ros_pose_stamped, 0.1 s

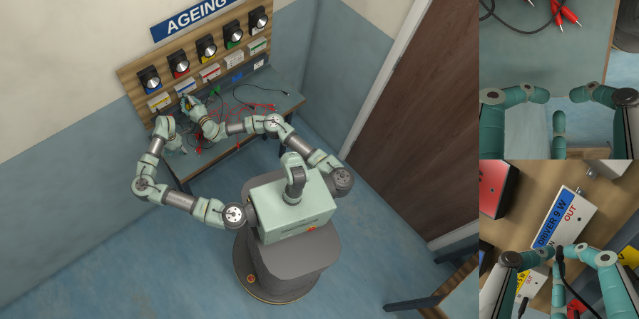R 705 249 1019, 95 30 4, 4 1 -100, 14, tips 0 -15 146, 14 7 145, -12 7 146. L 509 370 892, 0 0 -100, -70 -71 0, 29, tips 0 23 133, 19 -11 132, -20 -11 133. Base. Camera -322 277 2298, 44 -11 -89, -32 -95 -3
right_pose: {position: {x: 0.7052, y: 0.2491, z: 1.0190}, orientation: {x: -0.558, y: 0.409, z: -0.426, w: 0.582}}
right_gripper: {position: 0.0142}
right_thumb: {thumb_x: 0.0000, thumb_y: -0.0151, thumb_z: 0.1460}
right_index: {index_x: 0.0142, index_y: 0.0071, index_z: 0.1452}
right_middle: {middle_x: -0.0125, middle_y: 0.0069, middle_z: 0.1457}
left_pose: {position: {x: 0.5087, y: 0.3699, z: 0.8923}, orientation: {x: -0.926, y: 0.378, z: -0.001, w: 0.001}}
left_gripper: {position: 0.0292}
left_thumb: {thumb_x: 0.0000, thumb_y: 0.0231, thumb_z: 0.1327}
left_index: {index_x: 0.0190, index_y: -0.0110, index_z: 0.1322}
left_middle: {middle_x: -0.0197, middle_y: -0.0115, middle_z: 0.1326}
base: {forward: 0.0000, left: 0.0000, turn_left: 0.000}

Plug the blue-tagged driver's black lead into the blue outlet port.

right_pose: {position: {x: 0.7058, y: 0.2496, z: 1.0192}, orientation: {x: -0.558, y: 0.409, z: -0.427, w: 0.582}}
right_gripper: {position: 0.0179}
right_thumb: {thumb_x: 0.0000, thumb_y: -0.0171, thumb_z: 0.1470}
right_index: {index_x: 0.0142, index_y: 0.0075, index_z: 0.1460}
right_middle: {middle_x: -0.0150, middle_y: 0.0082, middle_z: 0.1466}
left_pose: {position: {x: 0.5089, y: 0.3698, z: 0.8920}, orientation: {x: -0.926, y: 0.378, z: -0.001, w: 0.001}}
left_gripper: {position: 0.0294}
left_thumb: {thumb_x: 0.0000, thumb_y: 0.0239, thumb_z: 0.1322}
left_index: {index_x: 0.0192, index_y: -0.0110, index_z: 0.1321}
